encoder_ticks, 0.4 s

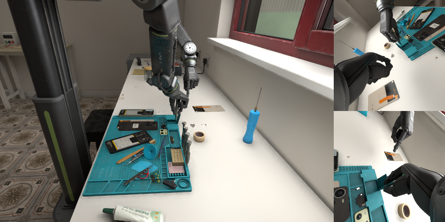R joints 65 28 -137 86 162 25 -67, 413 -112 823, -3 0 -100, 76 65 -2, 3, tips 12 32 104, 20 47 106, 5 48 106, -8 34 52, -18 34 47. L joints 62 18 -117 55 140 -28 -82, 484 54 850, -6 0 -100, -13 99 1, 0, tips 28 -65 79, 24 -89 104, 5 -33 54, -8 -32 49, -18 -31 46. Torso joints 927. Base. Camera 324 -808 1180, 6 89 -45, 100 -6 2
2792,2363,484,3028,3887,2333,1290,3,12,32,104,20,47,106,5,48,106,-8,34,52,-18,34,47,2749,2255,715,2679,3644,1732,1116,0,28,-65,79,24,-89,104,5,-33,54,-8,-32,49,-18,-31,46,927,0,0,2048

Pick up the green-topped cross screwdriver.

2792,2361,483,3032,3889,2339,1289,0,12,36,103,20,45,106,5,46,105,-8,35,52,-18,34,47,2748,2254,716,2679,3644,1731,1116,0,28,-65,79,24,-92,102,5,-33,54,-8,-32,49,-18,-31,46,927,0,0,2048
